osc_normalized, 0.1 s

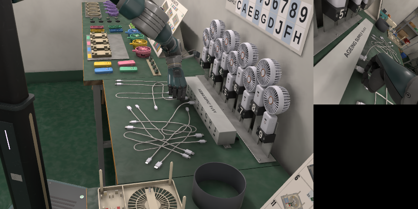R 260 -549 812, 0 -5 -100, -92 -38 2, 0, tips 18 38 106, 19 52 108, 7 43 71, -10 41 63, -21 39 57. Base. Camera -902 -703 1470, 84 19 -51, 24 -97 4

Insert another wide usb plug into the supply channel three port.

[0.003, -0.008, 0.002, 0.000, 0.000, 0.000, 1.00, 0.000, 0.000, 0.000, 0.000, 0.000, 0.000, 0.000, 0.000, 0.000, 0.000, 0.000, 0.000, 0.000, 0.000, 0.000, 0.000, 0.000, 0.000]
